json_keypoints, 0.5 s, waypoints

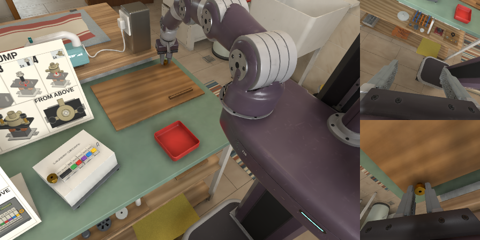R -88 -773 838, -8 -25 -96, 95 -31 0, 24. L 313 207 1030, 9 -63 -77, -98 -20 5, 94. Base. Camera 430 30 1489, -41 -52 -75, -82 57 5
{"right": {"points": [-78.5, -742.6, 953.7, -109.4, -766.2, 838.1, -67.3, -780.1, 838.1]}, "left": {"points": [302.8, 282.9, 1123.2, 257.5, 196.0, 1033.5, 369.0, 219.0, 1027.3]}, "base": [0.0, 0.0, 0.000]}

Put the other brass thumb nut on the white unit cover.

{"right": {"points": [-49.2, -730.5, 985.6, -72.4, -761.4, 871.6, -52.6, -765.3, 870.4]}, "left": {"points": [302.9, 283.1, 1123.1, 257.5, 196.1, 1033.5, 369.0, 219.2, 1027.2]}}
